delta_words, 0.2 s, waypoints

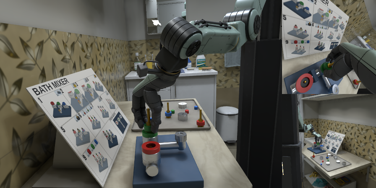R 7 218 536, 0 100 0, -52 0 85, 32, tips 18 31 148, 30 82 149, 7 81 149, -14 51 67. Base. Camera 337, -2 23 97, 100 7 0

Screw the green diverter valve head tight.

R down 1 ccw 13 open 1t499499500i500500500m500499500r500499500 B500500500
